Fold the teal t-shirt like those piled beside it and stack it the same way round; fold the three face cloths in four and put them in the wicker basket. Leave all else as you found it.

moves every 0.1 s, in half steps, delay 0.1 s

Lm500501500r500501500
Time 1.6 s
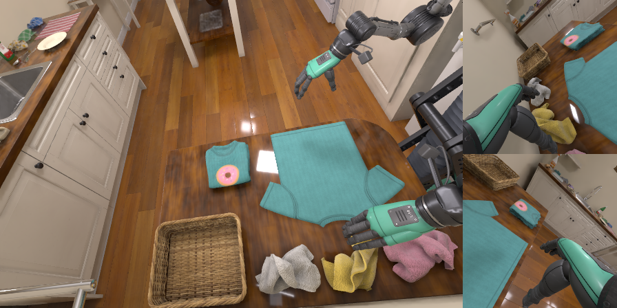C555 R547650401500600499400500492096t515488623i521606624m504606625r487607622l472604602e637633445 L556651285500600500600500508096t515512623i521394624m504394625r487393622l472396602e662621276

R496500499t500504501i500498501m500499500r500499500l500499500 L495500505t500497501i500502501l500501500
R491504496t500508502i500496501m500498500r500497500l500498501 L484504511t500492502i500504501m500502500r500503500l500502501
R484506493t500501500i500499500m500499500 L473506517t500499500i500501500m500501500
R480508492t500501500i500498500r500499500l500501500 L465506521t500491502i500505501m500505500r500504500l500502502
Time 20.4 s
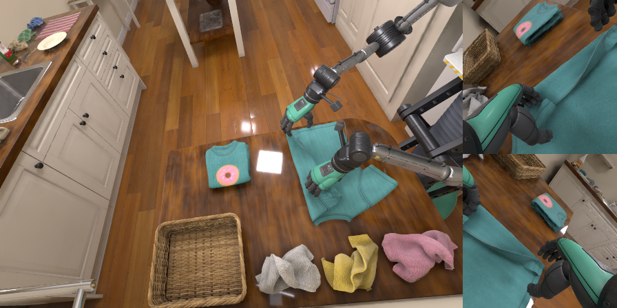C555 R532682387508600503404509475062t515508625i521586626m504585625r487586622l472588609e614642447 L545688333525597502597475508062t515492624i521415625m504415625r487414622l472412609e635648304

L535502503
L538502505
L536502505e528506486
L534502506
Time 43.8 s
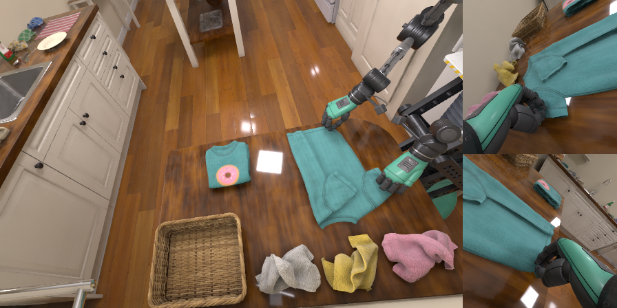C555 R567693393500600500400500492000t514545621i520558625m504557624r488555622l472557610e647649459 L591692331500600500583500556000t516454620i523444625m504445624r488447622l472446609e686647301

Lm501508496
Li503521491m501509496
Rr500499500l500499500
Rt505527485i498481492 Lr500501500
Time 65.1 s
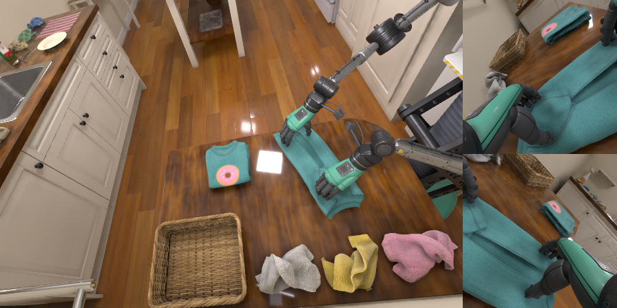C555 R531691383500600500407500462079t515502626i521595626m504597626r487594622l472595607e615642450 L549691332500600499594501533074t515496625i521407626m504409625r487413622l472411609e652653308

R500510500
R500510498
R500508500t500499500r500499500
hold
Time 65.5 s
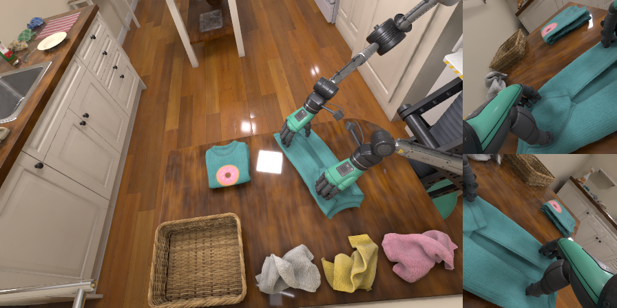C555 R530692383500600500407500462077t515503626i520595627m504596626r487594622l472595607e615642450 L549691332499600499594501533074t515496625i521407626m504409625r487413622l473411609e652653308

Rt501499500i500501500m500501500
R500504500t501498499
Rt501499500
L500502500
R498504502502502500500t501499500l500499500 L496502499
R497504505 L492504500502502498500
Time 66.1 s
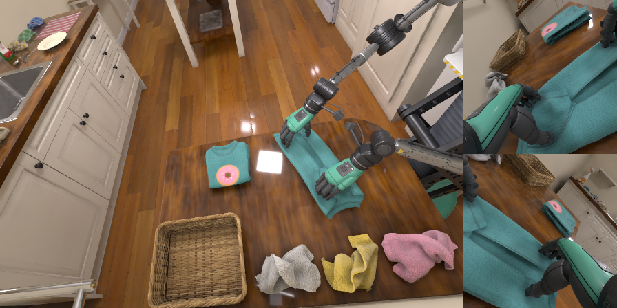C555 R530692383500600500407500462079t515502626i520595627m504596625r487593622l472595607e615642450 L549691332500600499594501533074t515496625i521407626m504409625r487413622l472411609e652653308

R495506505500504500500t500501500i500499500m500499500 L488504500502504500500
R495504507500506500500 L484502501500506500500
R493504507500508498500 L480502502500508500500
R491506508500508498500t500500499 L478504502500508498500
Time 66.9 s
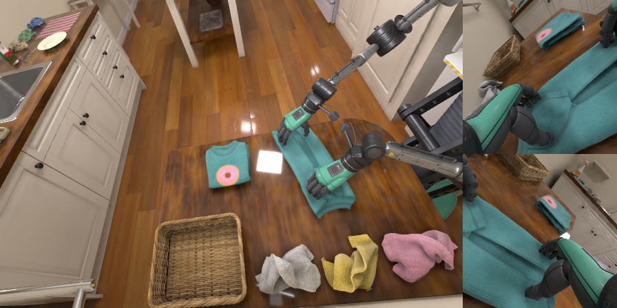C555 R528692385500600500404500470080t515501625i521595626m504596625r487593622l472594607e615642449 L542691332500600499597500524074t515497625i521408626m504410625r487413622l472411609e646652307

R490504510500510500500t500499500 L472502503500508500500
R490504510500510500500 L473502505500510500500
R490504510500510500500 L473504505502510500500
R490504510502510500500t499499500 L473502505502510500500
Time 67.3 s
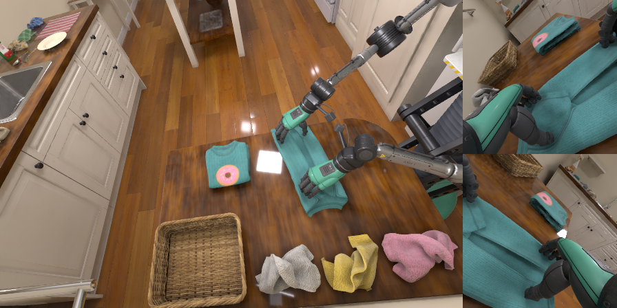C555 R526693386500600499403500477081t516499625i521595626m504595625r487591622l472592608e615642448 L537691333500600499598501518074t515498625i521408626m504410625r487413622l472411609e641651307

R490504512502510500500 L473502505500508498500
R490504510500508498500 L473504505500508500500
R490504510500508498500 L473502505500508500500
R490504510500510500500 L475502507500508500500
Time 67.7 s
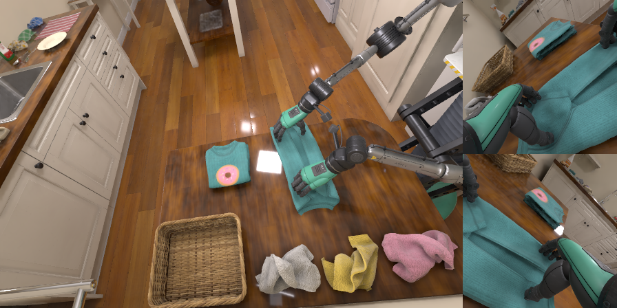C555 R524693388500600499401500483082t515498625i521595626m505595625r487591622l472592608e614642447 L531691334500600500599500512074t515498625i521408626m504410625r487413622l472411609e636649308

R492506510502508500500 L477502506500508500500
R492504510502508500500 L479504506500508500500
R492504510500508500500 L481502506500508500500
R491504508500506500500 L481502508502506500500
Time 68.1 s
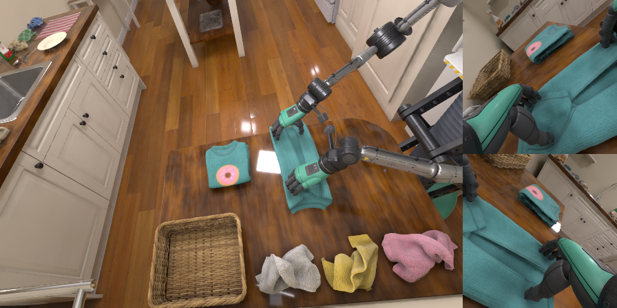C555 R523693390500600500401500489082t515498625i521595626m505595625r487591622l472592608e614642446 L527691335500600499600500506074t515498625i521408626m504410625r487413622l472411609e632648308

R493504507500504498500 L483504507500504500500
R495504507500504498500 L487504505500504500500
hold
R499506504502502500500
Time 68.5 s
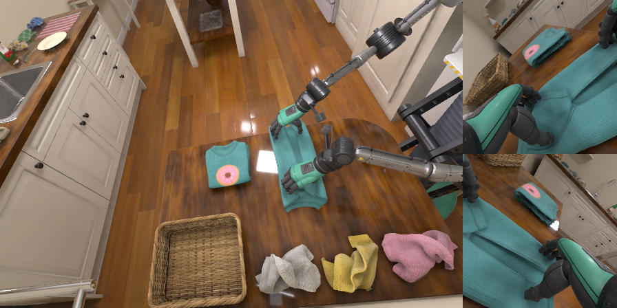C555 R522693391500600499400500492082t515498625i521595626m505595625r487591622l472592608e613642445 L524691336500600500600500503074t515498625i521408626m504410625r487413622l472411609e629646309

hold
hold
R500494502500498500500 L500492500
R500482502500498502500 L502480500500500502500e501496484
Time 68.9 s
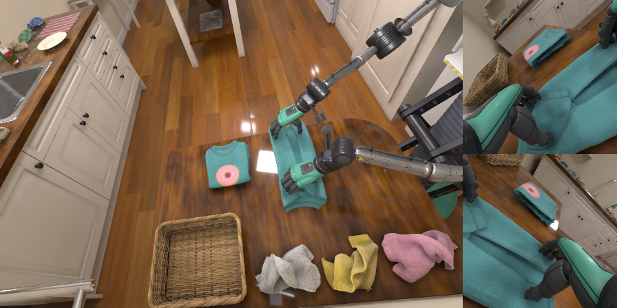C555 R522693391500600500400500492082t515498625i521595626m505595625r487591622l472592608e613642445 L524691336500600500600500503074t515498625i521408626m504410625r487413622l472411609e629646309

R502472502499498504500 L502470500501500504500
R504464501499496506500 L504462499499500506500
R508460500499494506500t500497500i500503500m500503500r500508500l500507497 L508462500499500506500t500503500m500497500r500493500l500494498
R509460502499494506500t500498500i500502500m500502500r500507500l500506498 L510462500499500506500t500502500m500498500
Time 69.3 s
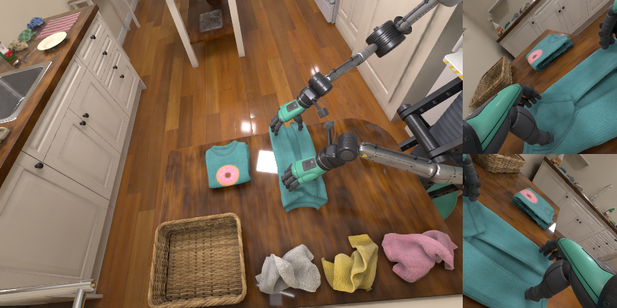C555 R522686391497600500401497489082t515498625i521595626m504595625r487591622l472592608e614642447 L524684336496600500600504503074t515497625i521407626m504410625r487413622l472411609e629646306

R511464502500496508500 L513464502500500508500r500495500
R513466502500496508500t500501500i500499500m500499500r500500499l500500501 L515468501500502508500i500501500m500501500l500499500
R517466503500494508500t500502500 L519470502502502508500t500499500i500500499r500501500l500501500
R521466502500494508500t500510501i500496501m500497500r500497500l500498501 L523468502502502508500t501491501i500504501m500503500r500502500l500502501
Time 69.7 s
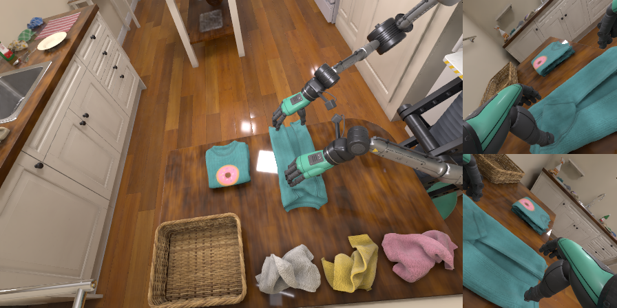C555 R524679392491600499401491486085t515497625i521597626m504597625r487597622l472597606e616642451 L527677337490600499600510502076t515499625i521408626m504408625r487407622l472405607e632647304

R527466503498494511500t500502500i500497500r500498500 L529468503500502510500t500498500i500502500m500501500
R531466504498494511500t500506501i500497500m500497500r500497500l500498501 L533468504500502510500t500495500i500503500m500502500r500502500l499500500
R538466505498494511500t500496499i500502499l500501500 L540468505500502510500t500504499i500499499
R542466504498496511500t500500499i500498499m500497500r500497500l500497501 L544468504500502510500t500500499i500501500m500502500r500502500l500502501
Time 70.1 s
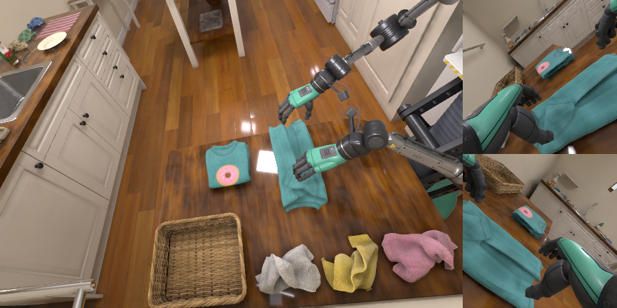C555 R530671392483599497403483482076t515502626i521593626m504594625r487594621l472595607e621643457 L533670338483599500599517501069t515494625i521411626m504410625r487409622l472408608e638648302

R546470505498496511500l500498501 L548470505500504510500t500497500i500502500m500502500
R550472507498494509500t500502499i500496500m500496500r500496500l500496502 L552472506500504510500t500500499i500502500m500502500l500502501
R554474508498494509500t500502500i500499500m500499500e536494540 L556476506500506510500t500497500r500502500
R558476507498496511500t500509501i500495501m500497500r500497500l500498501e539492541 L558478505500506510500t500491500i500504500m500503500r500503500l500502500
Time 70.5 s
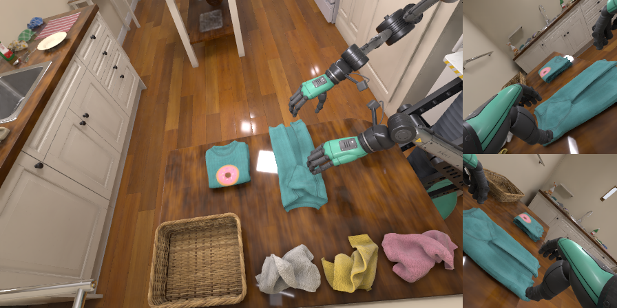C555 R540665393476597494406475479074t515502624i521591625m504590625r487590621l472591608e628643463 L543664339475597500597525498067t515494624i521412626m504412625r487411622l472410609e648650298

R560480507498496511500t500502500i501498500e544492538 L560482507500506510500t500498500i500501500m500501500
R562482506498496509500t500504500i500498500r500497500l500498501 L562484506500504508500t500494500i500504500m500502500r500502500l500502500
R563484508498496509500t501514499i500493500m500496500 L564486506502506508500t500503500i500501500
R563488508498496509500t500502500i500497500r500497500l500498500 L564488506502506508500t500501500m500502500r500502500l500501500e564484473
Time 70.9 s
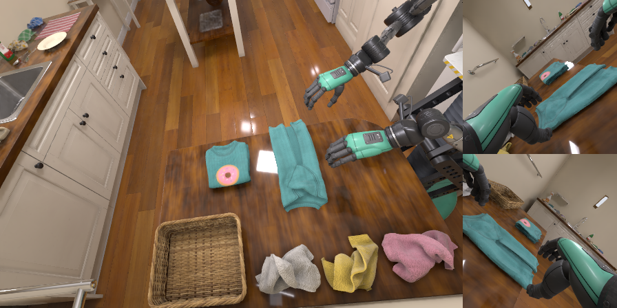C555 R552660395469595492408468477066t515507625i521588626m504588625r487587621l472589609e638641472 L556660340468595502595532494059t515488625i521415625m504414625r487414622l472412609e661649294

R561492509498496509500t500505500i500496500 L562490506502506508500e565480475
R558494507500498508500t500495500m499498500r500498500l500498500 L558494507500504508500i500501500m500502500r500502500l500501500e563478480
R554496506499498506500t500498500 L554496506500504508500t500496500i500502500m500501500e560478482
R542498504499498504500m500499500 L544500504501504506500t500500499i500501500
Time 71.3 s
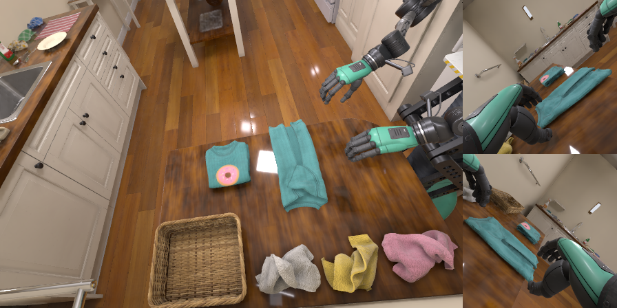C555 R565658397463592490411461475057t515512625i521584626m504585625r487585621l472587609e649637478 L569658341462592504592538491059t515490625i521416625m504416626r488416622l472414609e674646289

R523500504 L523502502t500501500
R506500501 Lt500502500
R498502500500500500500
hold
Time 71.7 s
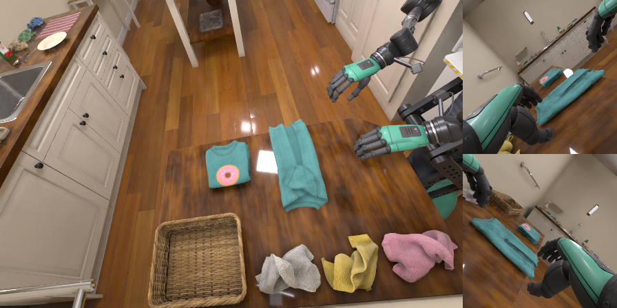C555 R569658397462592489412460475058t515511625i521583626m504584625r487585621l472586609e654635481 L573658342460592505591540489059t515490624i521417625m504416626r488416622l472414609e681643287

hold
hold
B500497500
B500491500
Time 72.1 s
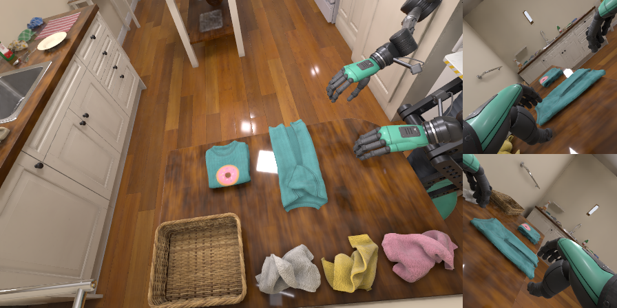C555 R569658397461592489412460475058t515511625i521583626m504584625r487585621l472586609e654635481 L573658342461592505591540489059t515490624i521417625m504416626r488416622l472414609e681643287

B500483500
B500477500
B500470500
B500465500
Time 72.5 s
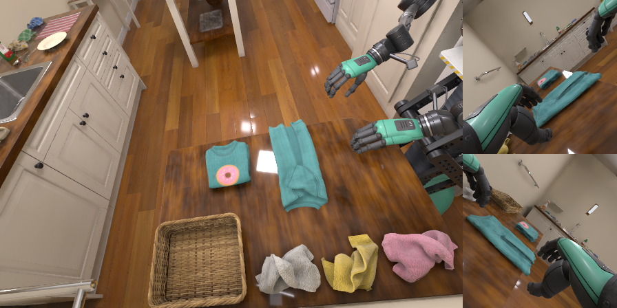C555 R568658405461592489412460475058t515511625i521583626m504584625r487585621l472586609e653635487 L573658349461592505591540490059t515490624i521417625m504416626r488416622l472414609e680643293

B500459500
B500455500
R500500502 B500451499
B500447499
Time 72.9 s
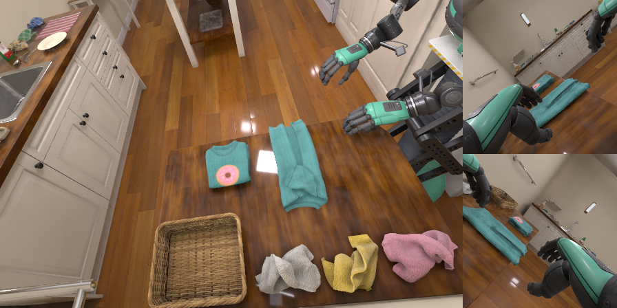C555 R567658422461592489412460475058t515511625i521583626m504584625r487585621l472586609e652635504 L571658367461592505591540490059t515490624i521417625m504416626r488416622l472414609e679643310

B500444500
B500442500
B500441500
B500441500
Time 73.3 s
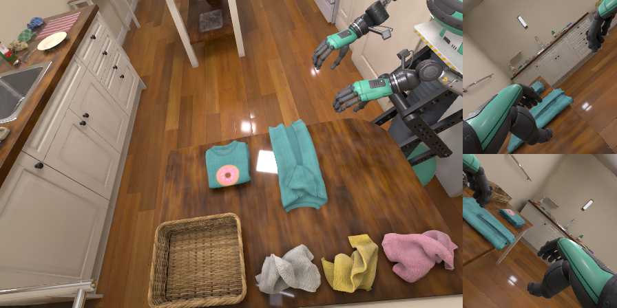C555 R565658446461592489412460475058t515511625i521583626m504584625r487585621l472586609e650635527 L569658391461592505591540489059t515490624i521417625m504416626r488416622l472414609e677643333

B500442500
B500443499
B500444499
B500447500
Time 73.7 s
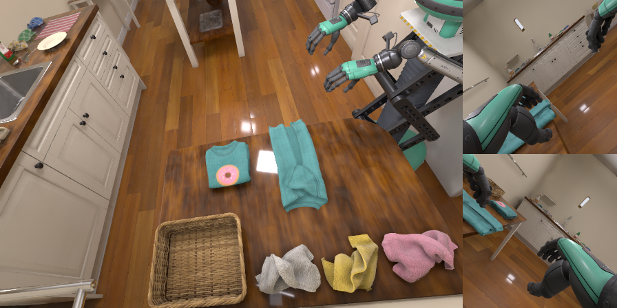C555 R563658471461592489412460475058t515511625i521583626m504584625r487585621l472586609e649635552 L567658416461592505591540489059t515490624i521417625m504416626r488416622l472414609e675643358

B500451500
B500455500
B500459500
B500465500
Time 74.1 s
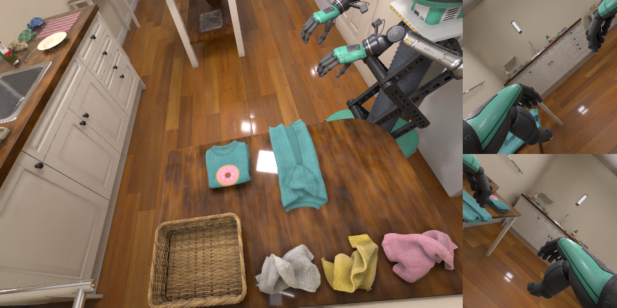C555 R562658492461592489412460475058t515511625i521583626m504584625r487585621l472586609e647635573 L566658437461592505591540489059t515490624i521417625m504416626r488416622l472414609e674643379

B500471500
B500478500
B500484500
B500491500
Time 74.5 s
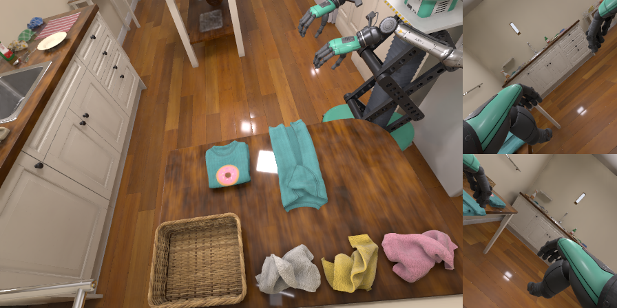C555 R561658504461592489412460475058t515511625i521583626m504584625r487585621l472586609e646635586 L565658448461592504591540489059t515490624i521417625m504416626r488416622l472414609e673643392

B500496501
B502497505
B505494511
B508489518
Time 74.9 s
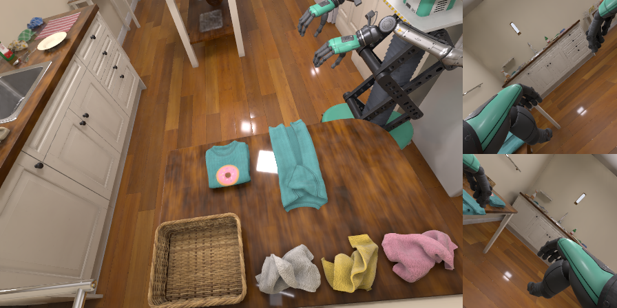C555 R561658504461592489412460474058t515511625i521583626m504584625r487585621l472586609e645635589 L565658449460592505591540490059t515490624i521417625m504416626r488416622l472414609e673643394

B511485526
B514482533
B517478539
B519475545
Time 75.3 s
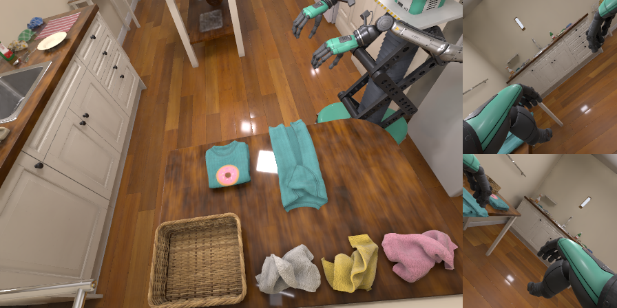C555 R553658503462592486415460467058t515511625i521583626m504584625r487585621l472586609e633635593 L562658448460592501592540498059t515490624i521417625m504416626r488416622l472414609e674643401

B522472551
B524470557
B527466562
B529464567
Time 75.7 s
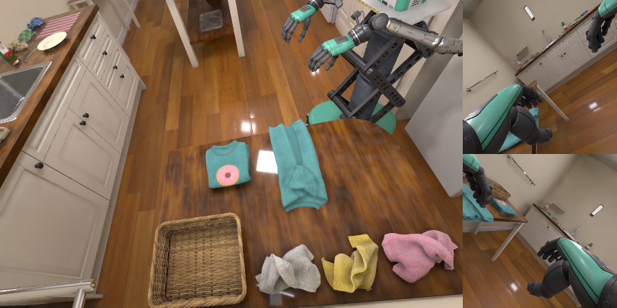C555 R541658498465592480421460454058t515511625i521583626m504584625r487585621l472586609e607635599 L558658445460592495591540512059t515490624i521417625m504416626r488416622l472414609e676643416

B532461571
B533460575
B535458578
B536457581
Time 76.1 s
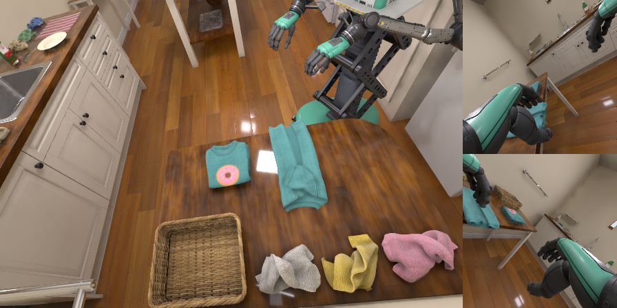C555 R525658488470592473432460438058t515511625i521583626m504584625r487585621l472586609e569635601 L553658441462592487586540531059t515490624i521417625m504416626r488416622l472414609e675643436

B537455583
B538455585
B539454586
B539454587
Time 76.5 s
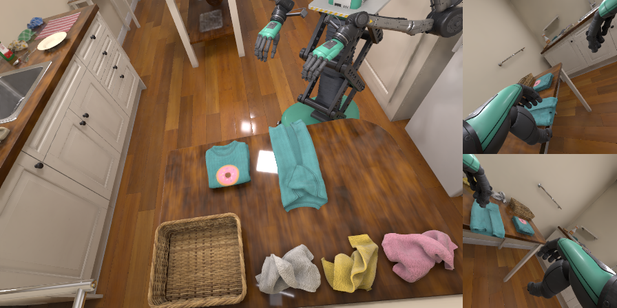C555 R510658473478592467449460424058t515511625i521583626m504584625r487585621l472586609e525635594 L549658434467592478576540551059t515490624i521417625m504416626r488416622l472414609e668643459

B539454587
B539454586
B538455585
B537456583
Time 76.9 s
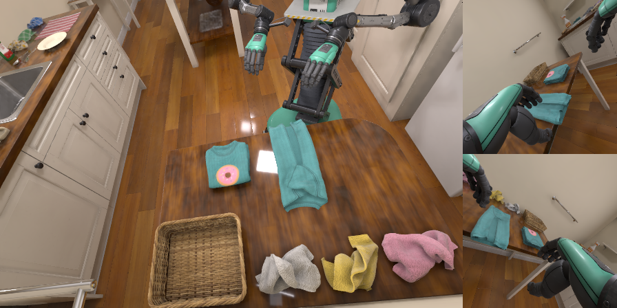C555 R499658454487592462470460413058t515511625i521583626m504584625r487585621l472586609e483635575 L546658426474592470561540569059t515490624i521417625m504416626r488416622l472414609e655643480

B536457581
B535458578
B533460575
B531462571
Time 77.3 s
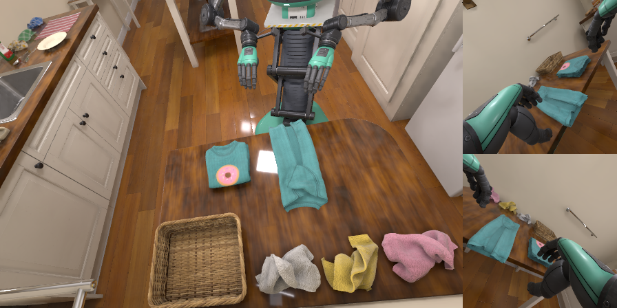C555 R493658434496592460492460409058t515511625i521583626m504584625r487585621l472586609e449635547 L546658418481592465543540581059t515490624i521417625m504416626r488416622l472414609e638643497

B529464566
B527467561
B524470556
B521472550
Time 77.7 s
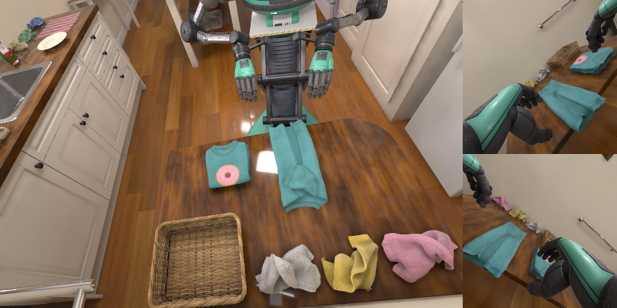C555 R492658418504592460509460409058t515511625i521583626m504584625r487585621l472586609e426635519 L547658412489592462527540588059t515490624i521417625m504416626r488416622l472414609e622643507

B519475544
B516479538
B513483532
B510486525
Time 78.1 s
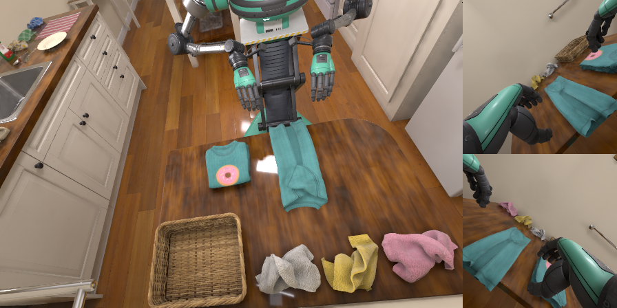C555 R492658407509592461521460411058t515511625i521583626m504584625r487585621l472586609e414635498 L548658408493592461515540591059t515490624i521417625m504416626r488416622l472414609e610643512

B508490518
B505494511
hold
hold
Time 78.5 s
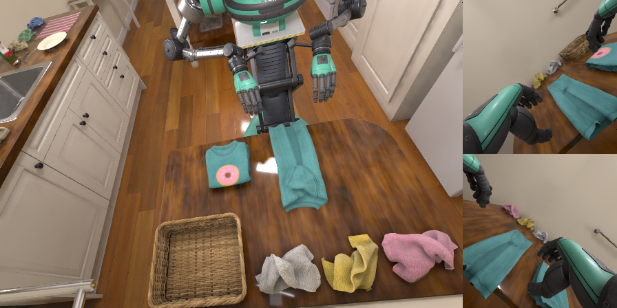C555 R493658403511592462525460412058t515511625i521583626m504584625r487585621l472586609e410635488 L548658406495592461511540591059t515490624i521417625m504416626r488416622l472414609e604643514

hold
hold
hold
Lt500499500m500501500l500501500
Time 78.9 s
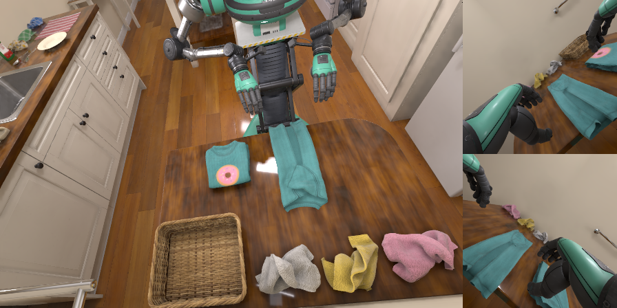C555 R494658403511592461525460412058t515511625i521583626m504584625r487585621l472586609e410635488 L549658407495592461511540591059t515490624i521417625m504416626r488416622l472414609e604643514

R502502502496500499500t500503500i500499500m500499500r500499500l500499500 L498502500496500501500
R507504505491498498500t500508500i500496500m500498500 L495504505490502502500
R510506508487498496500t500502500i500499500m500499500 L493506507486504503500
R510508510483498495500t500499500r500499500l500499500 L491508508484504501500t500499500r500501500
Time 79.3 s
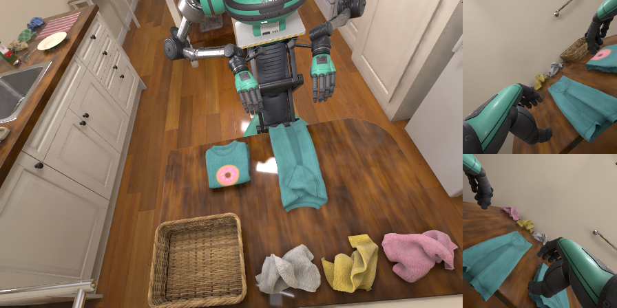C555 R494659403512590458525456414052t515515625i521581626m504583625r487584621l472585609e410635490 L548658407494590457512544589058t515489624i521417625m504417626r488416622l472415609e604642516

R510510510480498494500t500496500 L489510508480504502500i500501500
R512512510480496494500m500499500r500499500 L487510509478506504500i501500500l500501500
R514512511478496494500 L488512511478506504500i500501500m500501500r500501500
R514512511476496492500t500501500r500499500 L488512511476506505500
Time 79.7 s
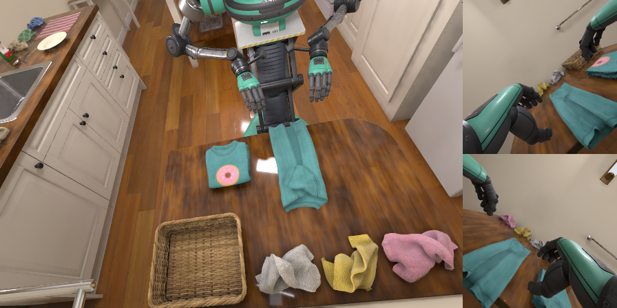C555 R497661405517583446525444421055t515512625i521582626m504583625r487583621l472584610e412636497 L546660408490583444514556581057t515489624i521417626m504417626r488417622l472415609e602640524

R515514513476496490500t500500499 L488512511474506505500t500495500i500502500m500502500
R515514513476496490500l500499500 L487512509474506505500t500499500i500500499m500501500r500501500
R517514513476496492500i500499500m500499500e535508546 L485514509474506505500i500501500
R516516511476496492500t500501500i500500499r500499500e526506528 L485514509474506505500l500501500
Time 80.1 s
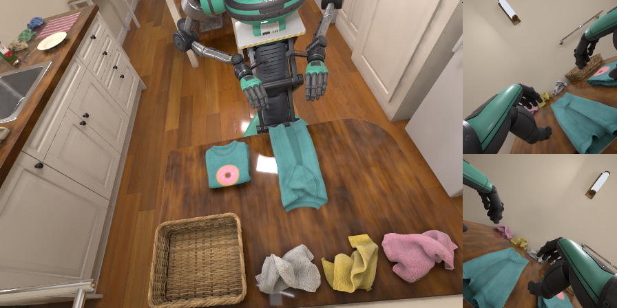C555 R501663407523571433523429433055t515512624i521582626m504582625r488582621l472584610e418637509 L543662410485571431515571569053t515486624i521418625m504419626r488418622l472416609e590638536

R516516511476496492500t500501501i500499500 L486516511475508507500
R514514511476496490500 L485514509477508506500t500499500m500501500r500501500
R514510510476496490500 L485512509477506506500t500499500i500501500e431496499
R514510510478496492500i500499500 L487510507479506506500t500499500e464502493
